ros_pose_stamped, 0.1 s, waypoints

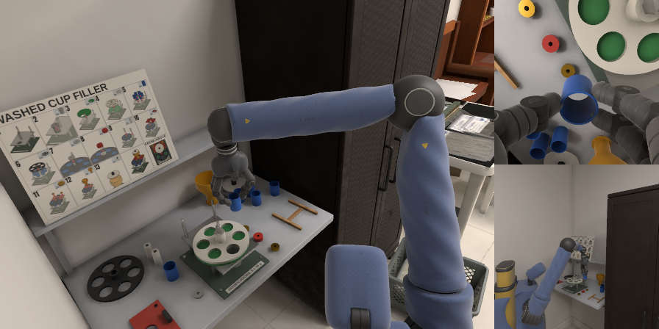R 608 116 178, 9 -2 -100, 4 100 -2, 29, tips 0 -26 176, 15 24 178, -15 26 178. Base. Camera -241 216 838, 83 -15 -54, -24 -97 -10
pose: {position: {x: 0.6081, y: 0.1157, z: 0.1785}, orientation: {x: 0.018, y: 0.999, z: -0.009, w: 0.048}}
gripper: {position: 0.0289}
thumb: {thumb_x: 0.0000, thumb_y: -0.0262, thumb_z: 0.1762}
index: {index_x: 0.0152, index_y: 0.0242, index_z: 0.1778}
middle: {middle_x: -0.0152, middle_y: 0.0262, middle_z: 0.1783}
base: {forward: 0.0000, left: 0.0000, turn_left: 0.000}

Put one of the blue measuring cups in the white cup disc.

pose: {position: {x: 0.5631, y: 0.1518, z: 0.1773}, orientation: {x: -0.023, y: 0.999, z: -0.001, w: 0.040}}
gripper: {position: 0.0147}
thumb: {thumb_x: 0.0000, thumb_y: -0.0128, thumb_z: 0.1715}
index: {index_x: 0.0152, index_y: 0.0143, index_z: 0.1749}
middle: {middle_x: -0.0152, middle_y: 0.0141, middle_z: 0.1751}
